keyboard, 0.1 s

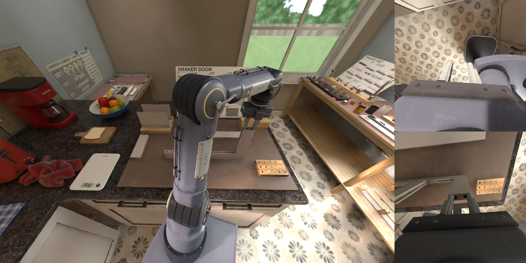R 243 412 449, 0 100 0, 100 0 -2, 32. L -313 469 -330, 0 100 0, 28 0 96, 36. Base. Head -73 45. Camera 1594, 0 70 71, 100 0 0

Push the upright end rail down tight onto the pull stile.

R> f1 w1 x1
